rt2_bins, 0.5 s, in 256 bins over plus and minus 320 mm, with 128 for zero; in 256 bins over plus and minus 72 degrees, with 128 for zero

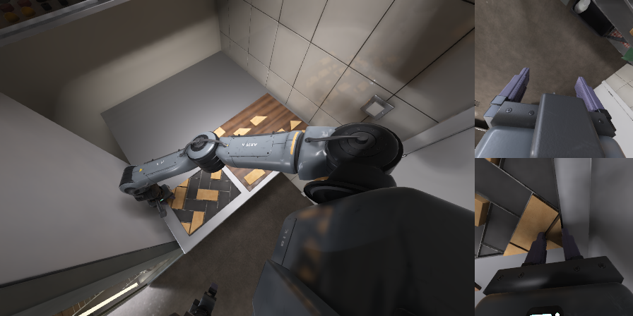R 541 -12 45, 0 0 -100, 42 91 0, 33. L 170 250 37, 0 0 -100, 0 -100 0, 94. Base. Head -64 67. Camera 185 -52 842, 17 -35 -92, -90 -43 0

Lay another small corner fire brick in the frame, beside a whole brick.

0 128 128 126 128 128 128 69 128 128 128 128 128 128 0 128 128 128 128 128
